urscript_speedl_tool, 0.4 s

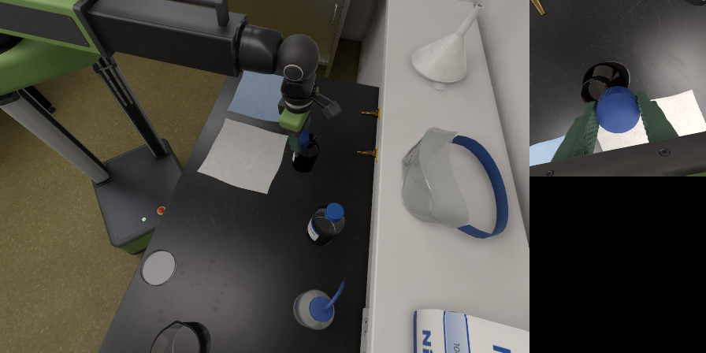R 98 543 401, 15 99 6, -45 13 -89, 46. Camera 696, 1 88 47, 100 -1 0

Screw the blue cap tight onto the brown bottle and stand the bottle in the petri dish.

speedl(in_tool([0.030, -0.035, 0.009, -0.01, 0.00, -0.04]), a=5)
rq_move(184)
